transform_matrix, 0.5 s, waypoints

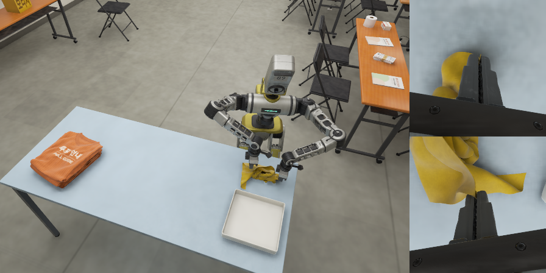R 403 -102 117, 0 0 -100, 100 3 0, 1. L 416 89 34, -5 1 -100, 97 -24 -5, 2. Base. Camera 1441 -289 1430, -69 -6 -72, -10 100 1
right matrix: -0.029 1.000 0.001 0.403 1.000 0.029 -0.001 -0.102 -0.001 0.001 -1.000 0.117; gripper: 0.001
left matrix: 0.242 0.969 -0.045 0.416 0.970 -0.242 0.012 0.089 0.001 -0.047 -0.999 0.034; gripper: 0.002
base: 0.000 0.000 0.000

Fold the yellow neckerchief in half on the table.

right matrix: -0.025 1.000 0.001 0.402 1.000 0.025 -0.001 -0.104 -0.001 0.001 -1.000 0.121; gripper: 0.003
left matrix: 0.233 0.971 -0.043 0.417 0.972 -0.233 0.011 0.090 0.001 -0.044 -0.999 0.048; gripper: 0.001
